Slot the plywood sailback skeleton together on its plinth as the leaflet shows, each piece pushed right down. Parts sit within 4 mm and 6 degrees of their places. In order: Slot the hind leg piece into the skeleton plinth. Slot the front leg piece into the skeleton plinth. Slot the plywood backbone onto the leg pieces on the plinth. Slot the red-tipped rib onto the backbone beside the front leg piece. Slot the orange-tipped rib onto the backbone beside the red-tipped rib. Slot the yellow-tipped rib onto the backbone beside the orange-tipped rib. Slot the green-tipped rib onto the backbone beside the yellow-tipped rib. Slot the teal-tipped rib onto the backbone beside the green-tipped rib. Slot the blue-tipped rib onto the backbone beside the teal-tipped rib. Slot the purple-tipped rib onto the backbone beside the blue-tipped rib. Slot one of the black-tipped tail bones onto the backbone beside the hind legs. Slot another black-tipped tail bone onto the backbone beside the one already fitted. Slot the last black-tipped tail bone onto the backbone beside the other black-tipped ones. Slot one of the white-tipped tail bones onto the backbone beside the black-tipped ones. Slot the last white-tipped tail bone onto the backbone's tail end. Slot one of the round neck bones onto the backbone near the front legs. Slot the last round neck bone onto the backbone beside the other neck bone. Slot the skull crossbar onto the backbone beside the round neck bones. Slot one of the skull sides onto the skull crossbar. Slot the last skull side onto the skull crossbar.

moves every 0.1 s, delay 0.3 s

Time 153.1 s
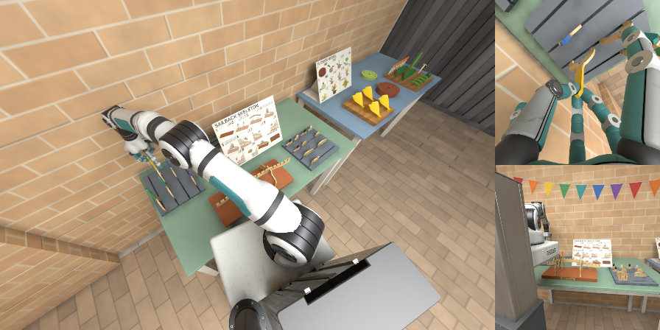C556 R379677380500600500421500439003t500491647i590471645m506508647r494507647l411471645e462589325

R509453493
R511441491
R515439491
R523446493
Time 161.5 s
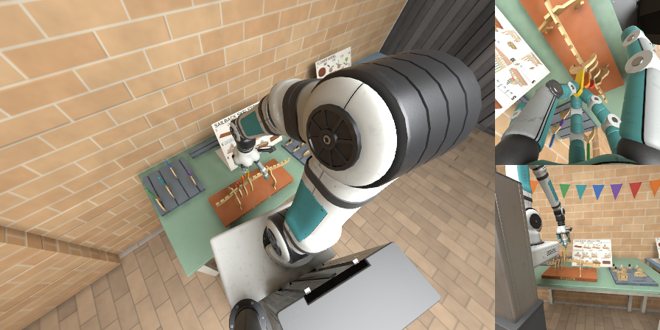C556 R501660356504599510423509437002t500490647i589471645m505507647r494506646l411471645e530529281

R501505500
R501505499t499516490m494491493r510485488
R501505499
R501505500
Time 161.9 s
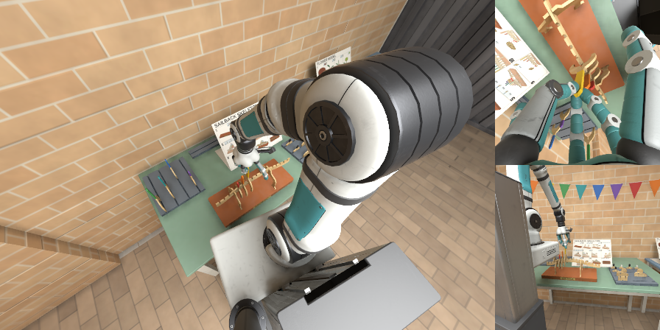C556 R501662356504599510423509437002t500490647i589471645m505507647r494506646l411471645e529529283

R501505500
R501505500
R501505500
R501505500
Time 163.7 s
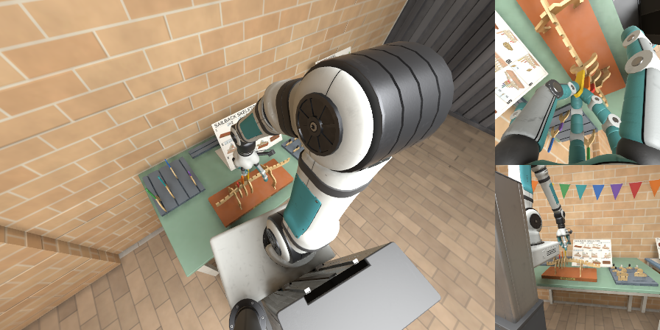C556 R501665356504599510423509437003t500490647i589471645m506507647r494506646l411471645e528529285

hold
R501499500501500500500
R501499500501500501500
R501500500
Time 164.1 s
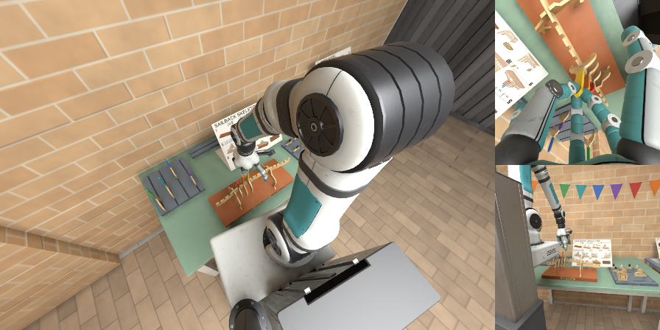C556 R501665356504599510423509437003t500490647i589471645m506507647r494506646l411471645e528529285

R501501500
R501502500
R501502500
R501504500
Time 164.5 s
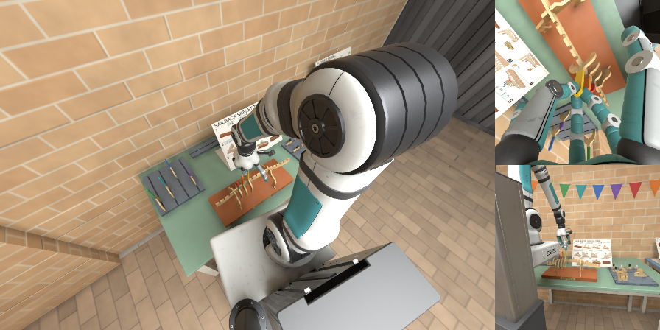C556 R500665356503599511423509437003t500490647i589471645m506507647r494506646l411471645e528529285

R501505500
R501499500
hold
R501500500
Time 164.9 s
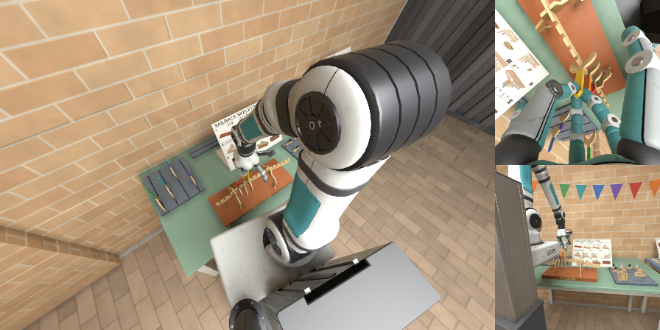C556 R500666356503599511423509437002t500490647i589471645m506507647r494506646l411471645e528530286

hold
hold
hold
R501499500t499516490
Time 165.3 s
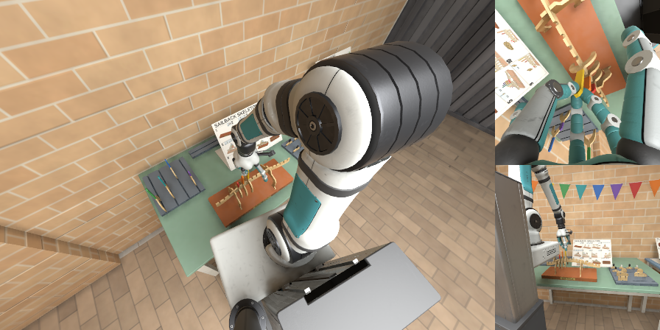C556 R500665356503599511423509437003t500490647i589471645m506507647r494506646l411471645e528530285

R501498500t499516490
R501497500t499516490
R501497500t499516490
Rt499516490m495491493
Rt499516490
Rt499516490
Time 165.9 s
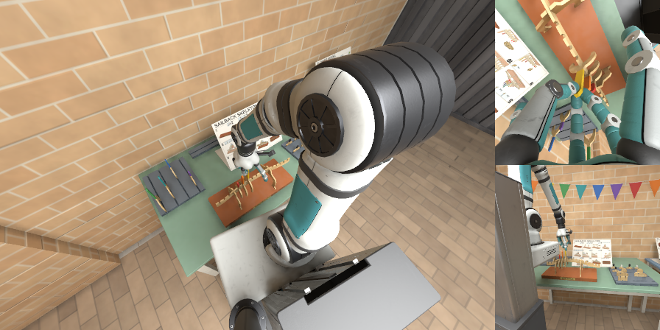C556 R500665356503599511423509437003t500490647i589471645m506507647r494506646l411471645e528529285

Rt499515490m495491494
Rt499515490
R501499500500501501500t499515490
R501499500499501501500t499516490
R501500500499500501500t499516491
Rt499516491
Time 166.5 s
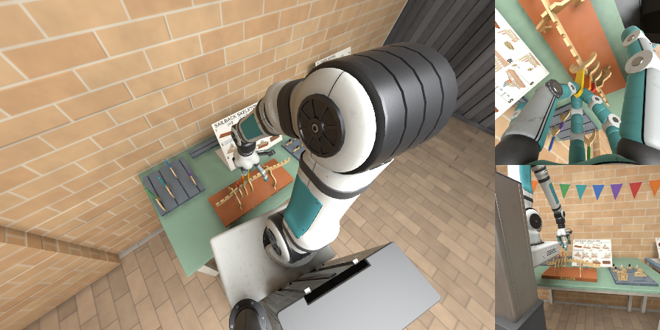C556 R500665356503599511423509437003t500490647i589471645m506507647r494506646l411471645e528529285

R501502499t499516490
R501503499t499516490
R501505500t499516490
R501505500t499516490
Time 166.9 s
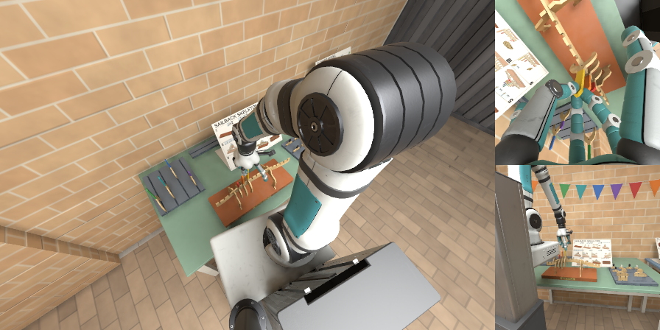C556 R500665356502599510422508437003t500490647i589471645m506507647r494506646l411471645e528529285

R501499499t499515490
Rt499515490m495492495
Rt499516490
Rt499516491
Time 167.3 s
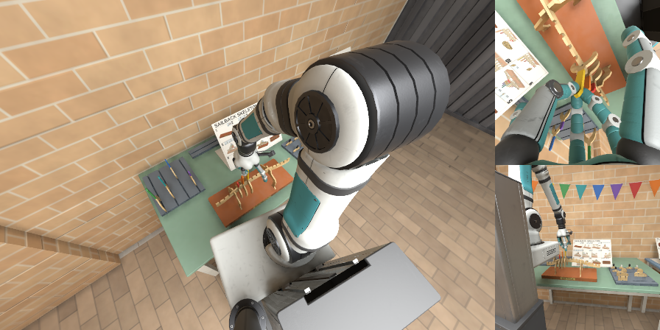C556 R500666356501599510422508437002t500490647i589471645m506507647r494506646l411471645e528530286

Rt499516491
Rt499516490
R501499501t499516490
Rt499516490
R500499501t499516490r509484488
R500499501t499516490
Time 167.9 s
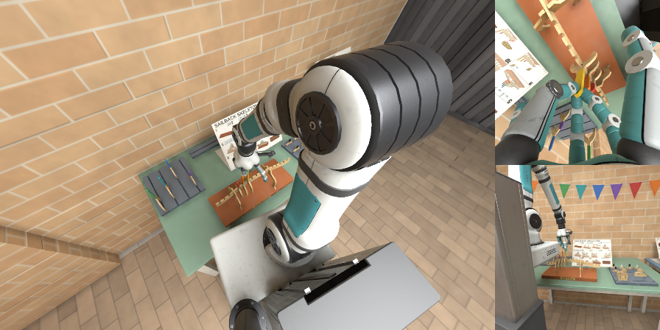C556 R500665356502599510422508437003t500490647i589471645m506508647r494506646l411471645e528530286

Rt499516490
Rt499516490
Rt499516490
Rt499516490
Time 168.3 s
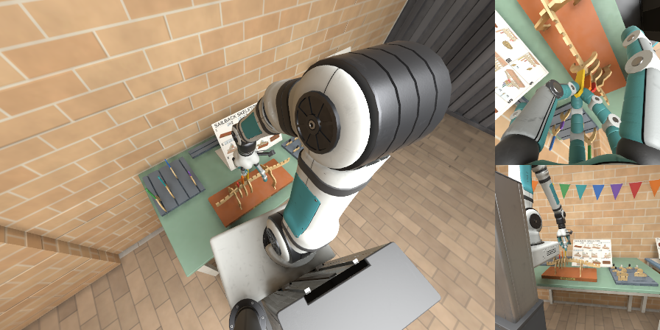C556 R500665356502599510422508437003t500490647i589471645m506508647r494506646l411471645e528530286

Rt499516490
Rt499516490
Rt499516490
R501500500t499516490
R501501500t499516490
R501503500t499516490
R501504500t499516490
R501504500t499516490
R501504500t499516490
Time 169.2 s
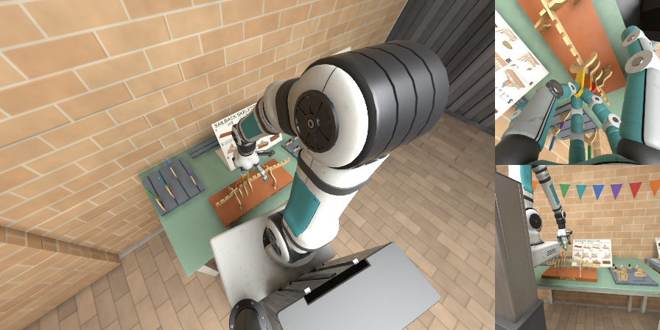C556 R500666357502599510422507437003t500490647i589471645m506508647r494506646l411471645e528530287

R501505500t499516490
R501505500t499516490
R501505500t499516490m495492495
R501503500t499516490
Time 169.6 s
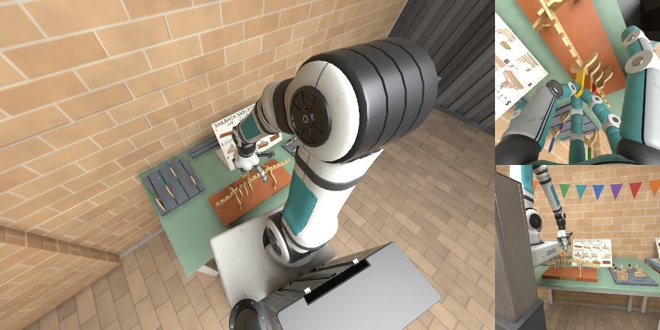C556 R500668357502599510422507437003t500490647i589471645m506508647r494506646l411471645e527530289

Rt499516490
R501501499t499516490
Rt499516490
R501499500t499516490
Rt499516490
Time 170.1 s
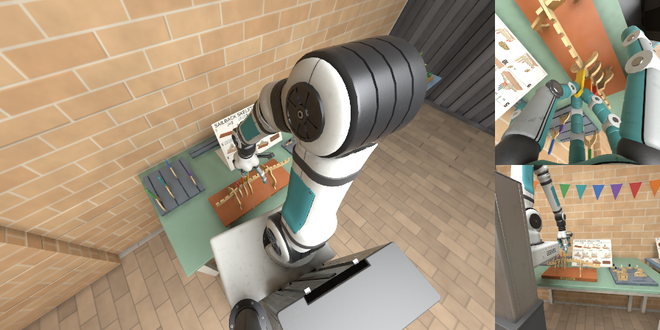C556 R500670357501599510422508437003t500490647i589471645m506508647r494506646l411471645e526530290

Rt499516490
R501500500t499516490
Rt499515491m495493496r509485489
Rt499507496m498497498r504492495
Rt500499500m500500499r500499500
R501501499m500501500r500501500
Rm501501500r500501500
Rt500500499r500501499
Rt500499499m501501499r499501499
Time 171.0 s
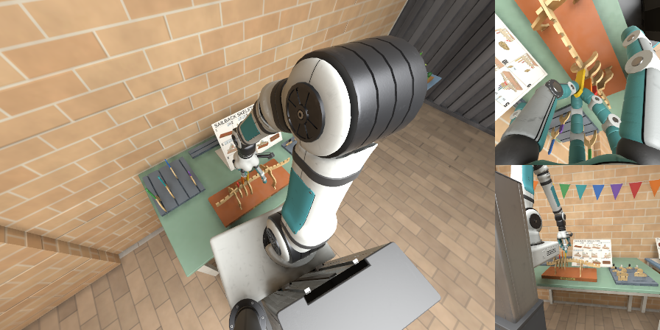C556 R500669357502599510422508437005t500488648i589471645m507508647r493507647l411471645e526530290

Rt500495499i503499499m502504499r497504499l497499499
Rt500491499i512496494m504506500r495507500l487496493
Rt500494500i513496492l484495491
Ri513496491r498505501l485495490
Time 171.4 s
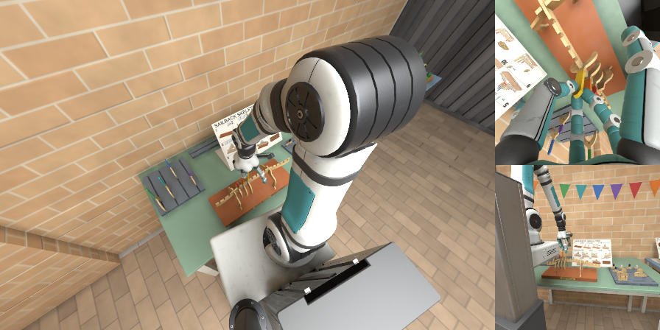C556 R500670356502599510422507437008t500487647i590471645m508510647r492508646l410471645e526530290

Ri511496491m501502500l490497492
Ri509497493
Ri506498495l496499497
Ri504499497l498499498
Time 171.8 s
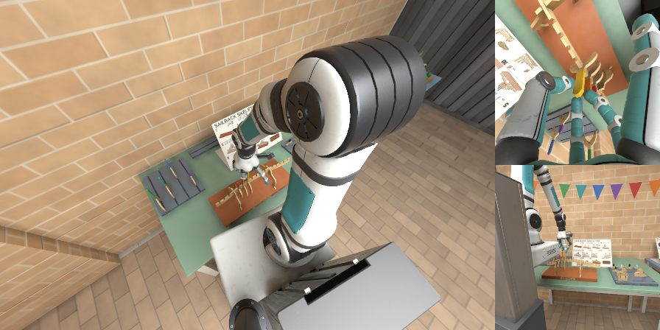C556 R500670356502599510422507437022t500480647i604466636m511515647r488515646l393465634e526530290

Rl496499497
R501499500l496499496
Rl497499497
R501498500l497499497
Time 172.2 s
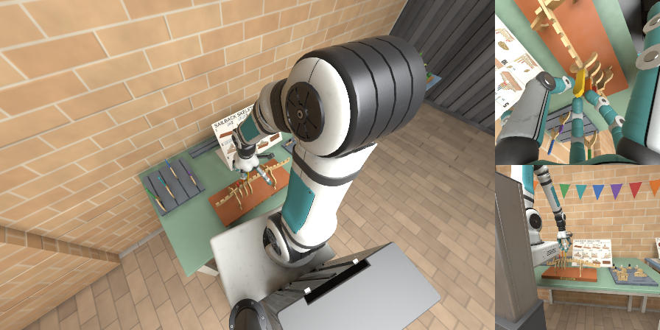C556 R500670356502599510422507437023t500480647i612464630m512516647r489515647l391465633e526530290

R501495500
R500491500
R494486498l498499498
R485481497
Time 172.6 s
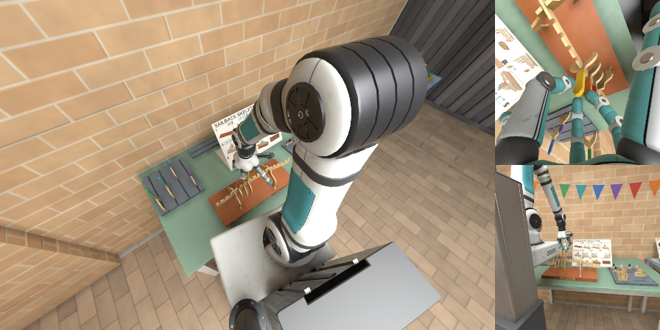C556 R500669357502599510422508437023t500480647i613464629m512516647r489515647l389464631e526530289

R471484495499501500500
R456493492
R445499491498500501500
R440500491498500501500
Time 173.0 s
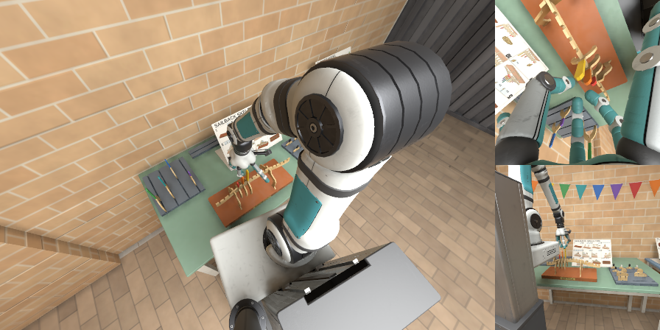C556 R493662356502599510422508438023t500480647i613464629m512516647r489515647l387463629e527530285

R438500490498501501500
R438500489498501501500
R438499489497500501500
R438499490
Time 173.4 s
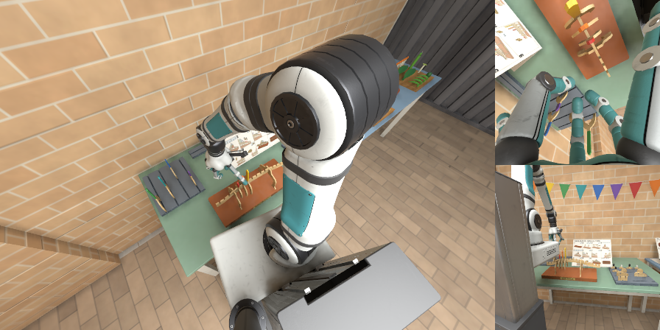C556 R467662351502600508422506438023t500480647i613464629m512516647r489515647l387463629e518531292

R438500490498500502500
R438500489498501502500
R438500489498501502500
R438499490498500502500
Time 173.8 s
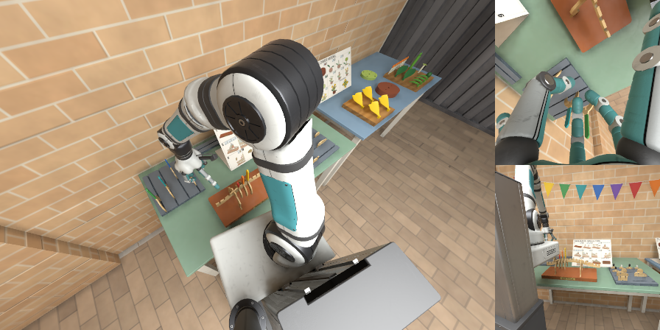C556 R440662347502600505421504438023t500480647i613464629m512516647r489515647l387463629e504536298

R438502490498500501500
R439507489498501501500
R445515490
R454523492499500502500
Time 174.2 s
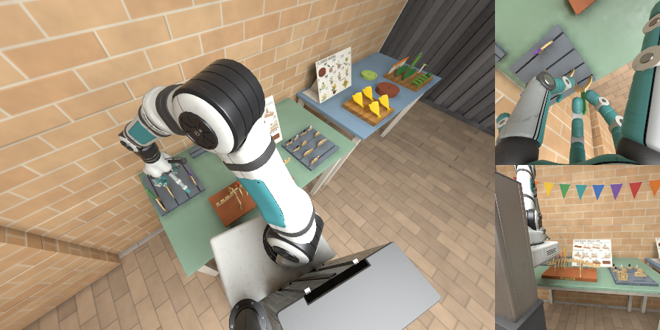C556 R413662342501600502421502439023t500480647i613464629m512516647r489515647l387463629e488544301

R469523495
R484516497499500501500
R495508499
hold
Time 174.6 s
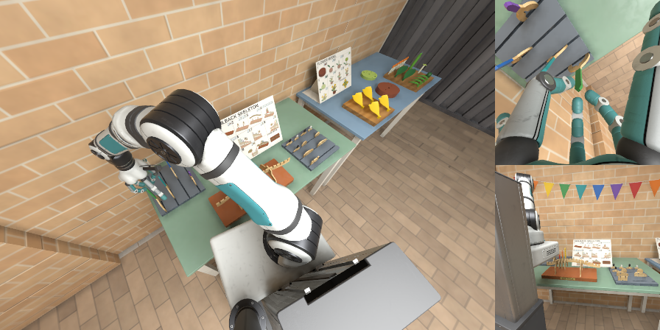C556 R393671339501600500421501439023t500480647i613464629m512516647r489516647l387463629e473556304

R501499500
hold
hold
hold
hold
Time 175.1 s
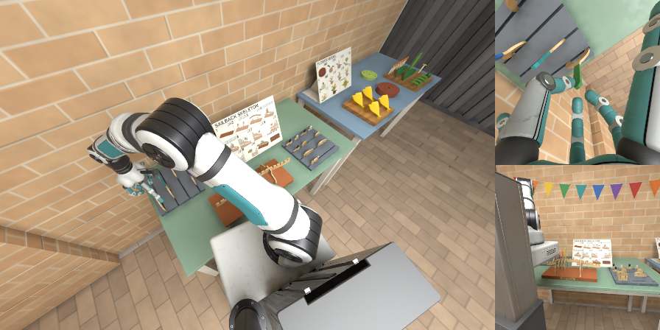C556 R390673338500600500420500439023t500480647i613464629m512516647r489516647l387463629e471558304

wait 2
R502505499t500503500m498498500r501498500
R502512499500500501500t500505500m497496500r503496500
R501513500t500505500m497496500r503496500
R501509500t500505500m497495500r503496500
Rt500505500m497495500r503495500
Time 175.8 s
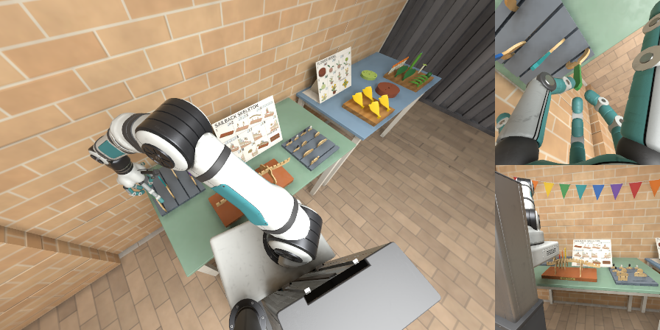C556 R391675338500600500420500439021t500482647i613464629m511515647r489515647l387463629e471558305

Rt500505500m496495500r503495500
Rt500506499m496495499r504495499
Rt500501499m495494501r505494501
Rt500504497m497496497r504496497l501500501
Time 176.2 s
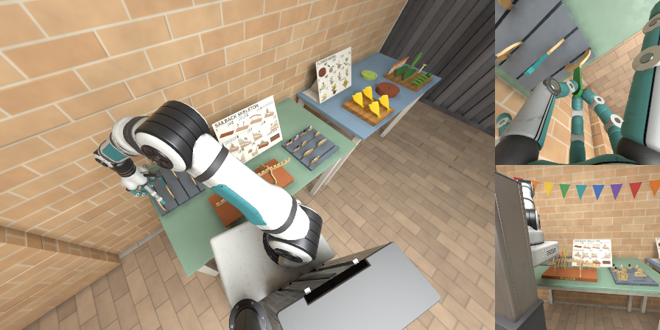C556 R391679338500600500420499439007t500489647i613464629m507509648r493509648l387463629e470560305

Rt500510494i497501502m494492493r506493493l503501503
R501497500t500516491i494502505m491490489r509490489l506502506
R502494500i494502505m491489490l508503507
R502490500i494502505r509488491l507502506
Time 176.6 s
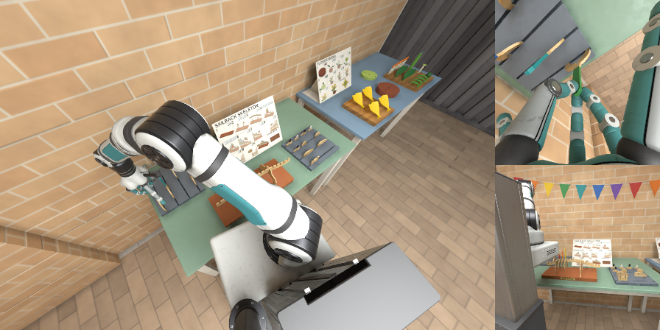C556 R390678338499600500420499439004t500489647i612464630m506507648r494507648l388463630e470560305

R502487499i494502505l506502505
R501488499i494502504l506502504
R501491499i494502504l504501503
R501494500i493502504
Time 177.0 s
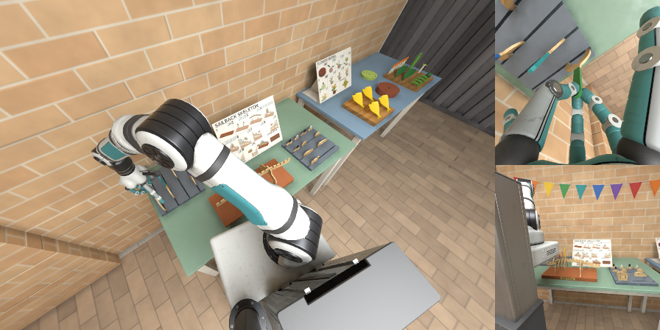C556 R391675339499600500420499439003t500491646i604466637m506508647r494508647l396466637e471558305

Ri493502504l503501502
Ri493502504l501501501
Ri494502503
R502498499
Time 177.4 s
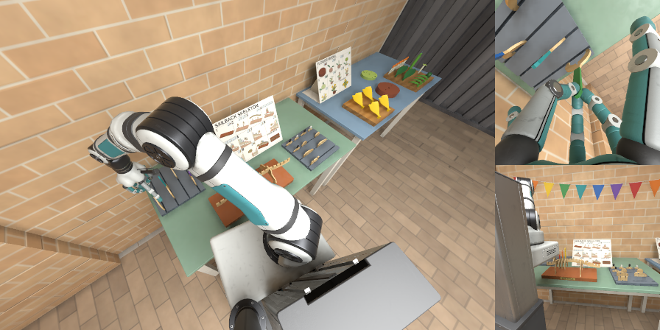C556 R390673339499600500420499439003t500491646i596469641m506508647r494508647l400467640e472558304

R505495499i497501502
R510490498
R522478497
R536465496
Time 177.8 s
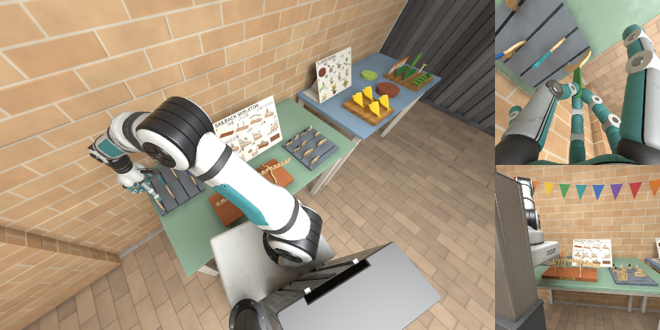C556 R391672338499600500420499439003t500491646i591471644m506508647r494508647l400468640e473557304

R549455496
R557451496500501499500
R561450498
R561450500
